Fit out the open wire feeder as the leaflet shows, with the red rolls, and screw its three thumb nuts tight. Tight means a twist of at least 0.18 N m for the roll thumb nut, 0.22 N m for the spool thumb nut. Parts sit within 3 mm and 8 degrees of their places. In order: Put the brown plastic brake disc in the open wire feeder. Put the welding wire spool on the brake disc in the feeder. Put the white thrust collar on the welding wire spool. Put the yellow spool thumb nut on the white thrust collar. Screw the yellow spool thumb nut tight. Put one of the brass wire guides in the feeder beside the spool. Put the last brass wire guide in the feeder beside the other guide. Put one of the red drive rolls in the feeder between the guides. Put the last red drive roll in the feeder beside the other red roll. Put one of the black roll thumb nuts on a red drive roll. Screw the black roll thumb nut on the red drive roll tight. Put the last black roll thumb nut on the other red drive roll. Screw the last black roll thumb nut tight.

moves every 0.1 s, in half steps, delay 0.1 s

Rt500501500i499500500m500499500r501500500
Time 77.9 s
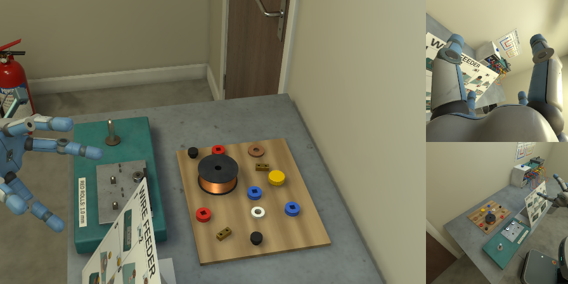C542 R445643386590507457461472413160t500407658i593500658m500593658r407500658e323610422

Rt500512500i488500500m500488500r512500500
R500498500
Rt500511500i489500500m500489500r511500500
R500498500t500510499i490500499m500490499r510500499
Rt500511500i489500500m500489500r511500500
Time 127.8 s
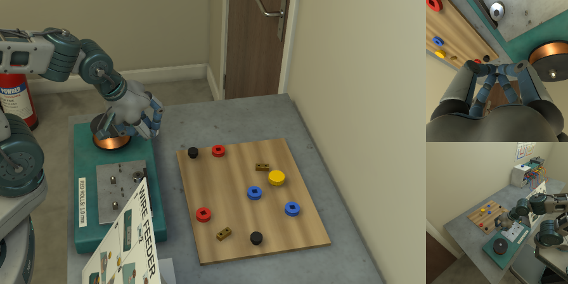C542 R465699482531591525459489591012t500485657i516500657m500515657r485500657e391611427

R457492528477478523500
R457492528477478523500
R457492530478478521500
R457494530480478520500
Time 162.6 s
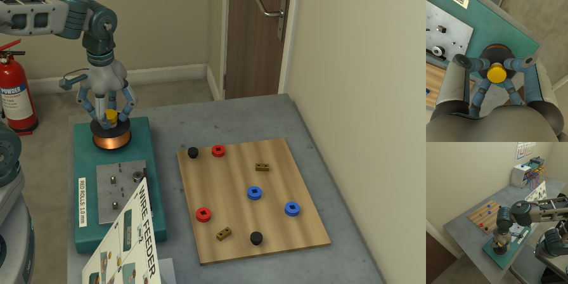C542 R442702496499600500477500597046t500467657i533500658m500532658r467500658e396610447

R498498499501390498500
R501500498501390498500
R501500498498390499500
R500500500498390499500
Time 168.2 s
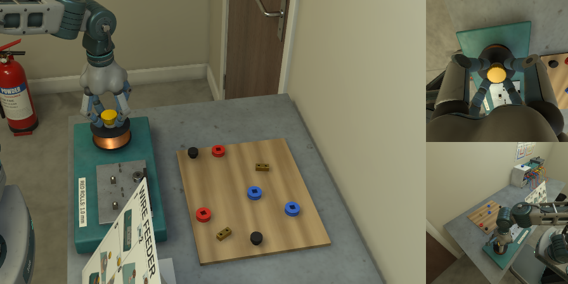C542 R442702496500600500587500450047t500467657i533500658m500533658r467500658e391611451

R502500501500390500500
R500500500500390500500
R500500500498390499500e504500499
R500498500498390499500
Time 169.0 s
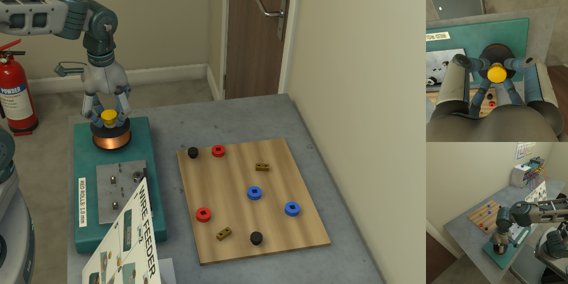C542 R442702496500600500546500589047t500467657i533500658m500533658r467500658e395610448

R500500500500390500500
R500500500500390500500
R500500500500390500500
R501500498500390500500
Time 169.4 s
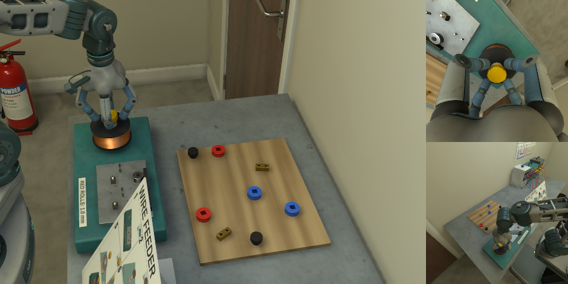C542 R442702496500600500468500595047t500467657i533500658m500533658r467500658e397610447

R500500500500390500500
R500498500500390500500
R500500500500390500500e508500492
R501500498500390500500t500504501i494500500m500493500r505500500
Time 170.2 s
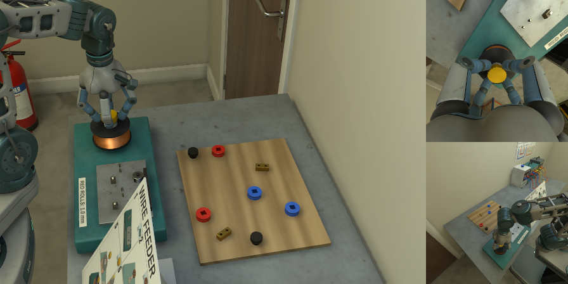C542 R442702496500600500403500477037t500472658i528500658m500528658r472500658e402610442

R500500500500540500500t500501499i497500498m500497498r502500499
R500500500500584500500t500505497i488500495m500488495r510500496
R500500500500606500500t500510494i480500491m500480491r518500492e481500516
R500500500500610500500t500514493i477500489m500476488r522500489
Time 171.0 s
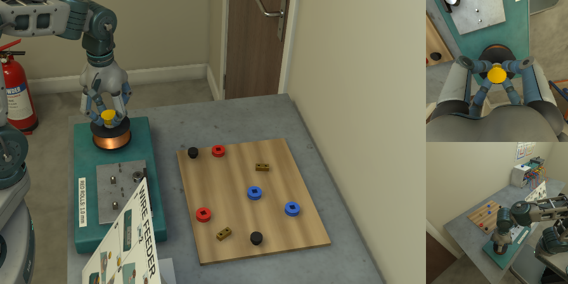C542 R442702496500600500449500586033t500474656i526500657m500526658r474500657e398610446

R500498500500608500500e484502512
R500498500500610500500
R500498500500610500500
R500498500500608500500
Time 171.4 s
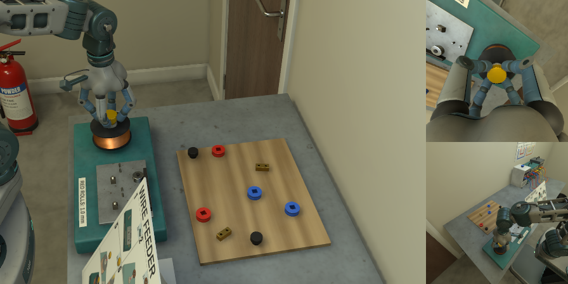C542 R442702496499600500526500597033t500474656i526500657m500526658r474500657e395611448

R500498500500608500500
R500498500500608500500
R500498500500608500500
R500498500500608500500
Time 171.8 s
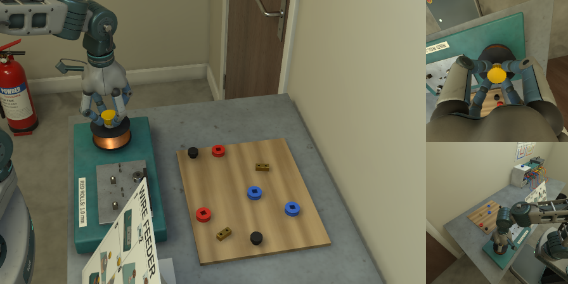C542 R442702496500600500586500550033t500474656i526500657m500526658r474500657e394611450

R500498500500610500500
R500498500500610500500
R500498500500608500500
R500498500500608500500
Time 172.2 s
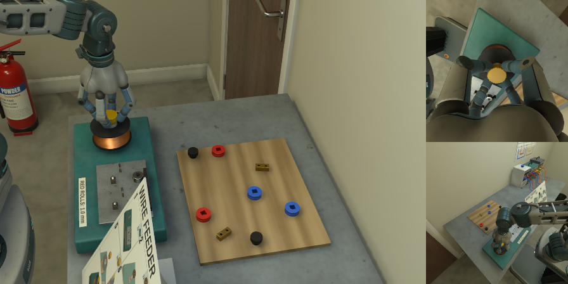C542 R442702496500600500597500474033t500474656i526500657m500526658r474500657e392611451

R500498500500610500500t500510496i481500491m500480491r518500492e489504510
R500498500500606500500t500509497i483501493m500482492r516501493
R500498500500588500500t500510496i481501491m500480491r518501492
R500498500500566500500t500512495i479501490m500478489r520501490
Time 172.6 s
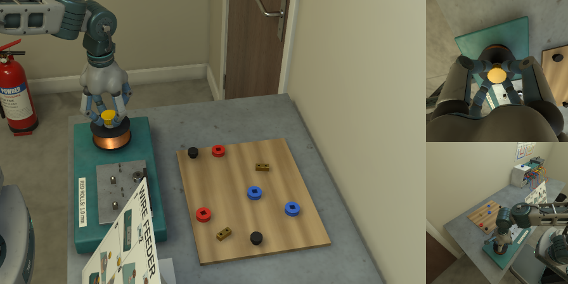C542 R442702496499600500551500414034t500473657i526500657m500526658r473500657e391612452

R500498500501548498500t500513495i478501490m500477489r521501490
R500498500501536498500
R500498500500528500500
R500498500500522500500
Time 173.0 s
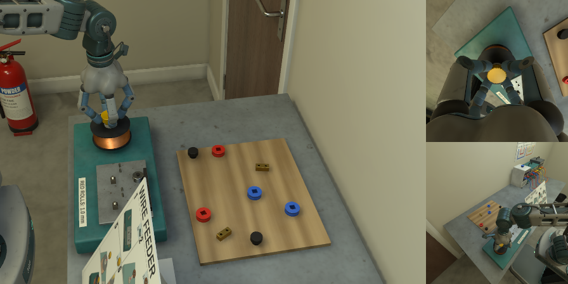C542 R442702496500600500533500406033t500474657i526500657m500526658r473500657e391612452

hold
R500498500500508500500
hold
hold
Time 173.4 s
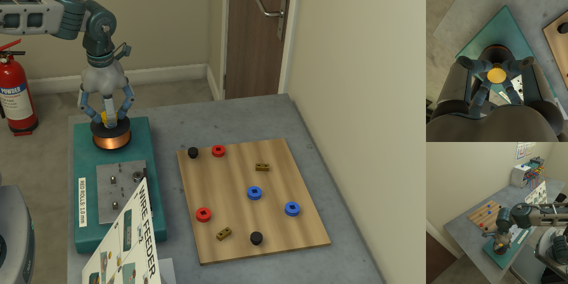C542 R442702496500600500529500404033t500474657i526500657m500526658r473500657e391612452

hold
Rt500509496i484501492m500483492r517501492
R500498500500500500500t500503499i494500498m500494498r506500498
Rt500499500i501500500m500501500r499500500
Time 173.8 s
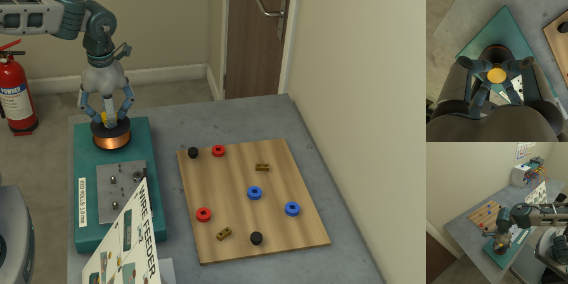C542 R442702496500600500529500404034t500473657i526500657m500526658r473500657e391612452

Rt500497500i503500500m500503500r497500500
Rt500495500i505500500m500505500r495500500
hold
Rt500498500i504500500m500504500
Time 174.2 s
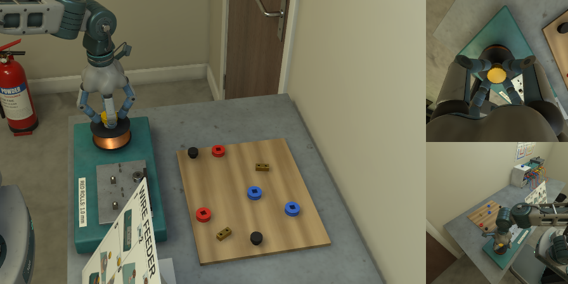C542 R442702496500600500529500404043t500469657i530500658m500531658r469500658e391612452

Rt500499500
hold
hold
R500488500
R501476496
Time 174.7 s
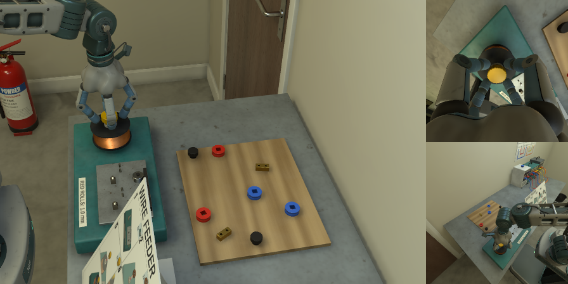C542 R442701496500600500529500404046t500468657i533500658m500533658r467500658e390612452

R512466487502500499500
R526464474505502495500t500504501i495500500m500494500r505500500
R542472458510506486500
R555486442514510479500t500504501
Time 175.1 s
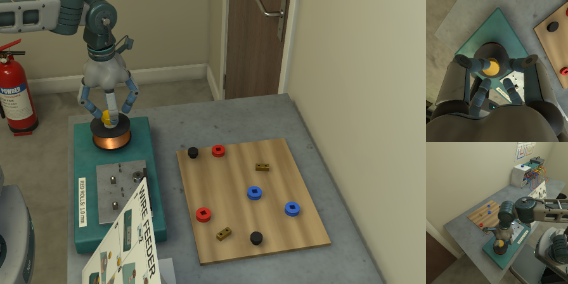C542 R447695491505600504527503404040t500470658i530500658m500530658r470500658e388611448

R562498432516512473500t500504499i494500498m500493498r506500498
R567506427515512469500t500501500i499500500m500499500r501500500
R567512429513512466500
R564516432511512468500m500502500
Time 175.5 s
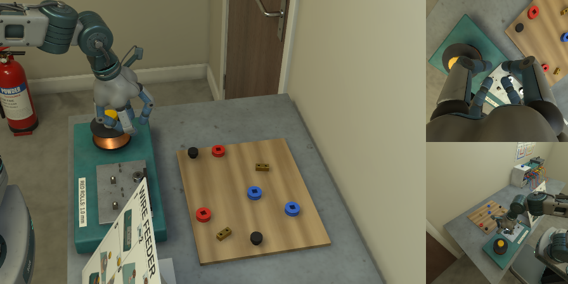C542 R461696477526596514520509402034t500473658i527500657m500526657r473500657e382610442

R558516439505510472500
R555518442502510478500m500501500
R560520439500512485500
R568524433497514489500
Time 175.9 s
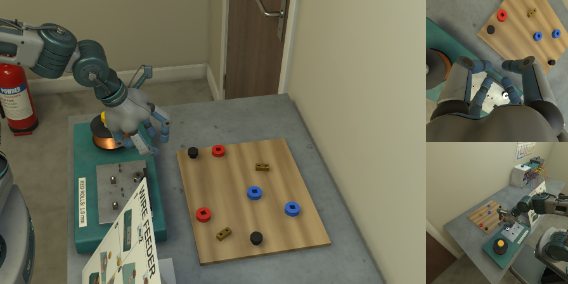C542 R474699465542590514514509401036t500472658i527500658m500527657r473500658e384610441

R573528429496514491500
R571530430496514491500
R565528435498512491500
R557526443498510491500
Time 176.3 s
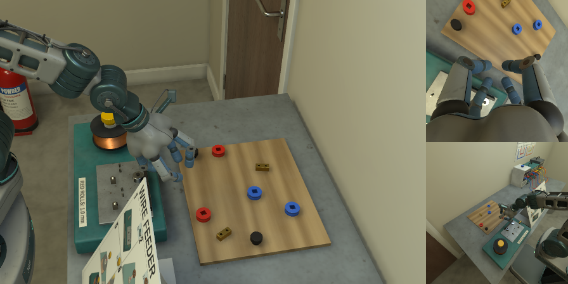C542 R489705450548587508505506400036t500472658i527500658m500527658r473500658e397610441

R553526448496510499500
R553526448495510509500
R561530444497510520500e590520489
R564532441497512526500e604526484
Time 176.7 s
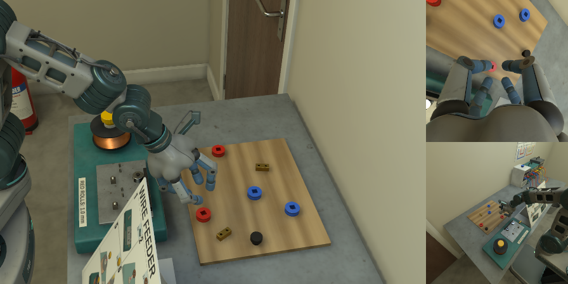C542 R502712437541591501496503400036t500472658i527500658m500527658r473500658e412612439

R556532447498510524500
R547528455500506516500
R532522467502502509500
R518514480
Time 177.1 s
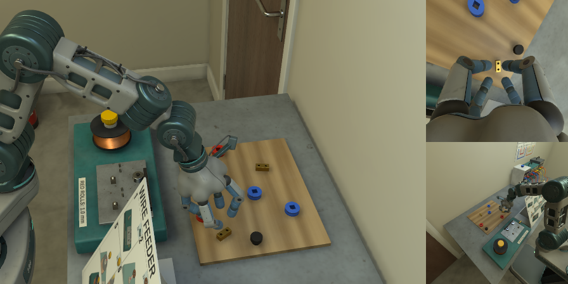C542 R510717429531595500492502400036t500472658i527500658m500527658r473500658e429617435

R508508492
hold
hold
R500500500
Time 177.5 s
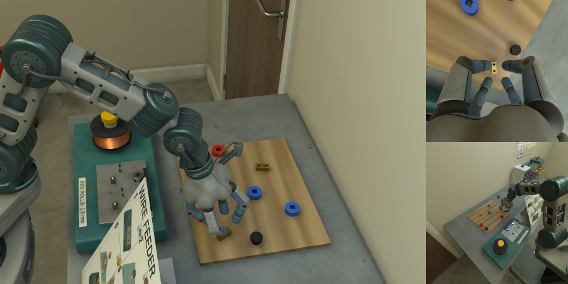C542 R512718428531595500492502400036t500472658i527500658m500527658r473500658e431617434

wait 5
R500502500499500504500
R502508501500500508500
R506514500500500515500
R506516500501500521500
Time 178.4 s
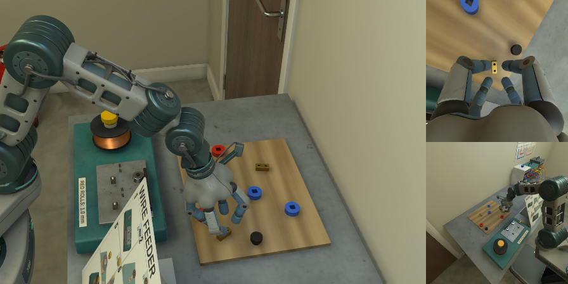C542 R512719428527596500492502400036t500472658i527500658m500527658r473500658e434619434

R506518500501500527500
R508522500500500529500
R508520500501500527500
R504518499501500521500
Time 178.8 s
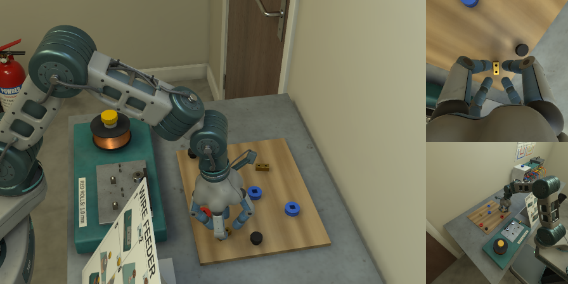C542 R513723428508600500492500400036t500472658i527500658m500527658r473500658e446624432

R502518499501500513500
R500520500t500506500i495500500m500495500r505500500
R500520500499500502500
R500518500t500506500i495500500m500495500r505500500
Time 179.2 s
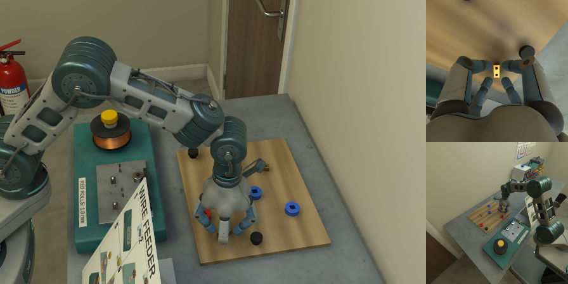C542 R513727428500600500492500400032t500475658i526500658m500526658r475500658e451626432

Rt500506500i495500500m500495500r505500500
R500504500t500506500i495500500m500495500r505500500
Rt500502499i499500499m500499499r501500499
Rt500505497i492500496m500492496r507500496
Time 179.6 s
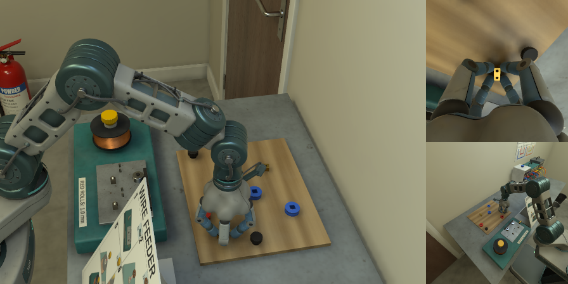C542 R513729428500600500492500400023t500480659i522500658m500522658r479500658e451627432

Rt500510494i485500492m500485492r514500493
Rt500513493i481500490m500481490r518500491
hold
hold
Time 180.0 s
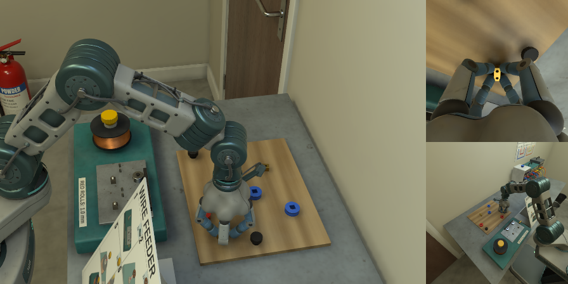C542 R513729428500600500492500400019t500481657i520500657m500520657r481500657e451627432

Rt500511495m500483492
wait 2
R501486498
R498474499
R491464504501496496500
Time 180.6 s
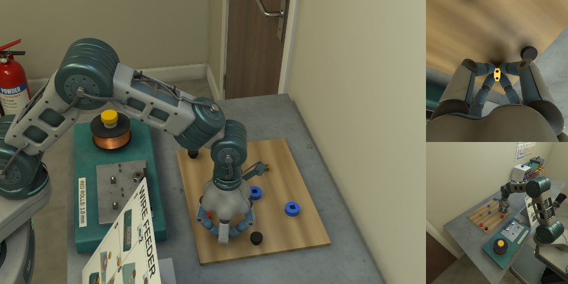C542 R513726428500600500492500400019t500481657i520500657m500520657r481500657e450626432

R482460512500492492500
R473460517498486483500
R465464522498480477500
R456470525497478474500
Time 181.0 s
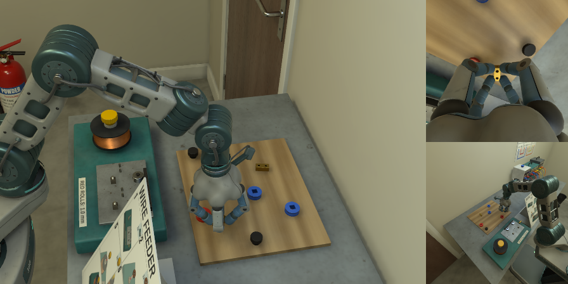C542 R508719431511599500501500400019t500481657i520500657m500520657r481500656e438619434

R453474529497476474500
R450478532495476474500
R448480532495476474500
R446482533494476476500
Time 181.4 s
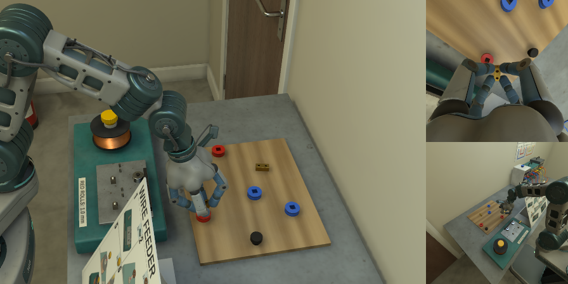C542 R498714438531595501518495402019t500481657i520500657m500520657r481500656e418613438

R446486533495474480500
R447488533495474488500
R447488533494474498500
R440488538492472506500
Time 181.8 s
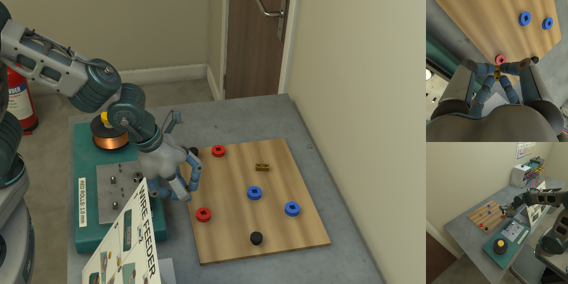C542 R487711445539592504536489407019t500481657i520500657m500520657r481500656e402610441

R432490544491468510500
R429492547491466510500
R430494545491466510500
R437498543492468512500
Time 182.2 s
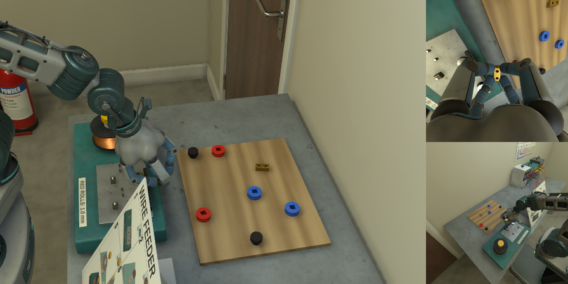C542 R472709454532594506557486419019t500481657i520500657m500520657r481500656e391609441

R444500539492472514500
R454500533492476521500
R459502530491478527500m501483491
R461504529490478528500
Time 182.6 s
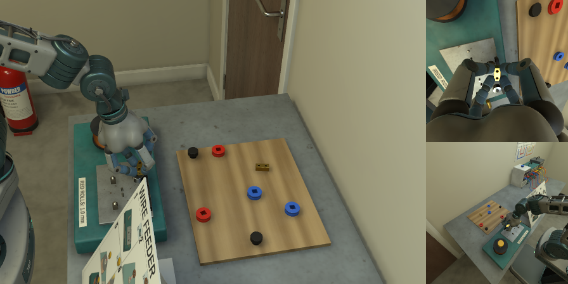C542 R461709461518598505573490433019t500481657i520500657m500520657r481500656e389609442

R461506529490478528500
R462510527492482523500m501483491
R467514522493488517500m501483491
R474516518497492510500m501483491
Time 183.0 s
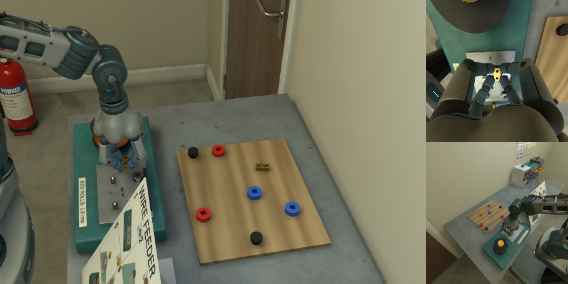C542 R453712467502600500582499443019t500481657i520500657m500520657r481500657e394610444

R482514512m501483491
R490510506m501483491
Rm502483491
Rm502483491
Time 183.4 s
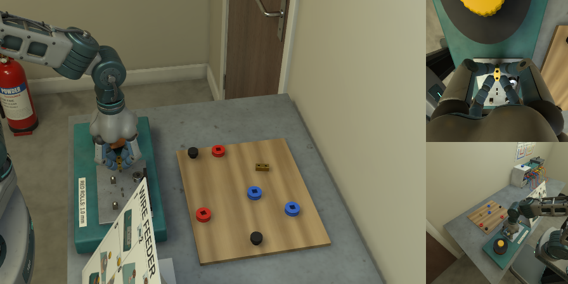C542 R450714469500600500583500445019t500481657i520500657m500520657r481500657e394610445

Rm502483491
Rm502483491
Rm502483491
Rm502483491
Rm502483491
Rm502483491
Rm502483491
Rm502483491
Rm502483491
Rm502483491
Rm502483491
R500502500500498500500m502483491r515500492
R500506500m502483491
R500508500500498500500m502483491
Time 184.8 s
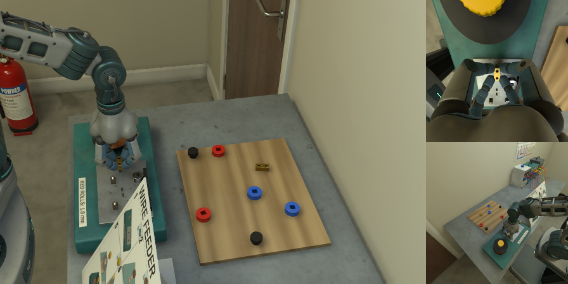C542 R450714469500600500584500445019t500481657i520500657m500520657r481500656e395610445

R500510500m502483491
R500512500m502483491e502504509
R501514498m502483491
R500512500m502483491
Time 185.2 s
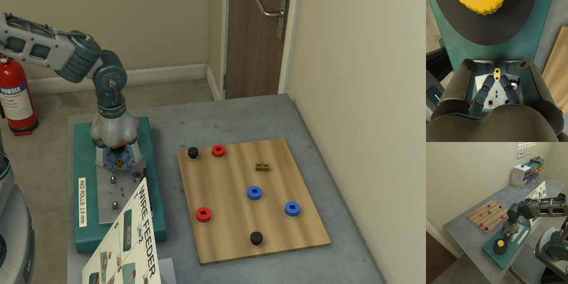C542 R450717469500600500584500446019t500481657i520500657m500520657r481500656e396611446

R501510498m502483491
Rm502483491
R500502500m502483491
Rt501510495m502483491
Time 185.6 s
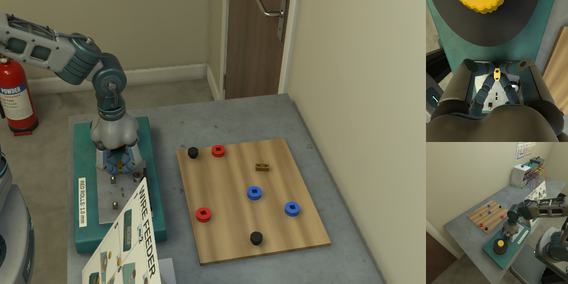C542 R450718468500600500584500446020t500481657i521500657m500520657r480500657e396611447

Rm502483491
Rt500508497i487500494m502487494r512500495
Rt500503499i495500498m501496498r504500498
R500500500t500499500i501500500m500501500r499500500
Rt500497500i503500500m500503500r497500500
Rt500495500i505500500m500505500r495500500
Rt500493500i506500500m500506500r494500500
Rt500493500i506500500m500506500r493500500
Rt500494500i504500500m500503500r497500500
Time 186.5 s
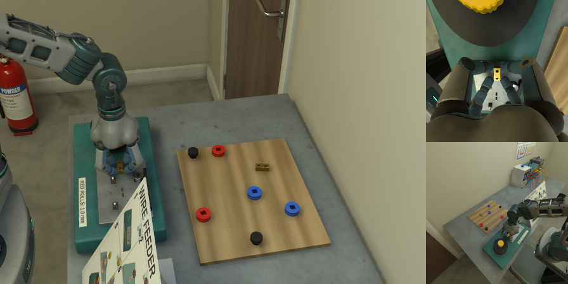C542 R450718468500600500584500446033t500474657i527500657m500526657r474500657e396611447

Rt500496500i502500500
Rt500497500m500501500r499500500
Rt500504499i494500498m500494498r506500498
Rt500510497i487500495m500488495r512500495
Rt500513496i482500493m500483493r517500493
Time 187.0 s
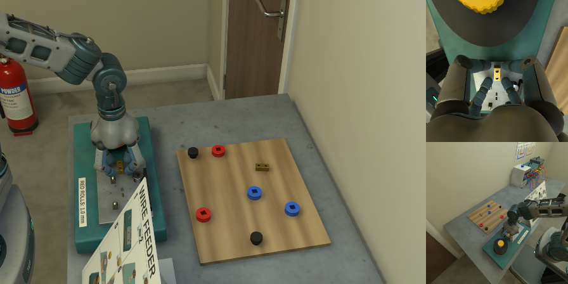C542 R450718469500600500584500446030t500474656i524500655m500523655r477500655e396611447

Rt500510496i486500494
Rt500504499i494500498m500493498r507500498
Rt500497501i503500502m500502501r498500501
R500492500t500496502i505500503m500503502r497500502
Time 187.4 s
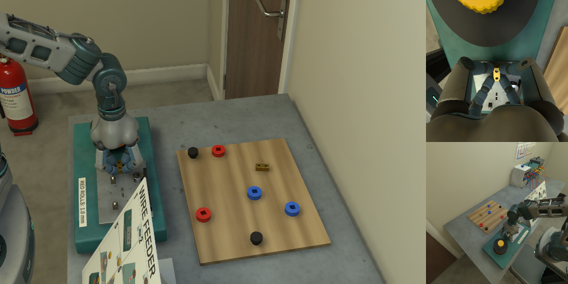C542 R450718469500600500584500446023t500478655i520500654m500520655r479500655e396611447

R500482500i505500502m500504501r497500501
R510472501501500498500t500498501m500503501r497500501
R531470502502502494500t500498501i504500501m500504501r496500501
R553474504503504488500t500498501m500504501r496500501
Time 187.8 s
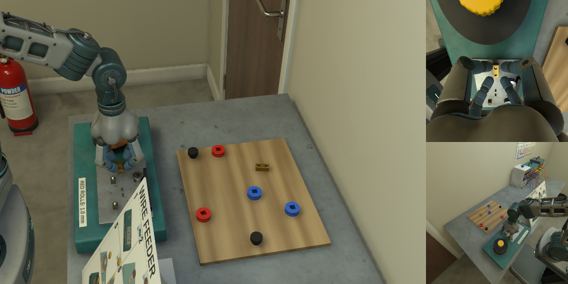C542 R453713469502600501584499445031t500475657i525500657m500524656r476500656e395610446

R569480506508506479500t500498501i503500501m500503501r497500501
R575486508512506470500m500502501
R571490507514506464500
R565496505514506462500
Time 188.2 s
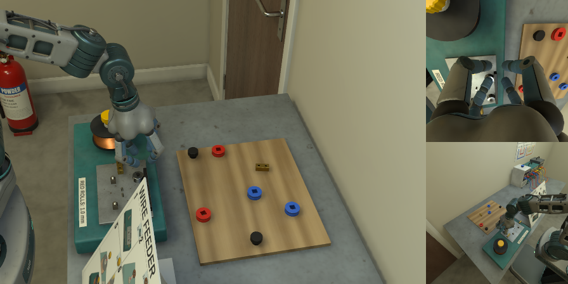C542 R468710470521598507580488441035t500473658i527500657m500527657r473500657e396610445

R561498504516506463500
R559500505516504465500
R555500504513504466500
R552502506511504474500
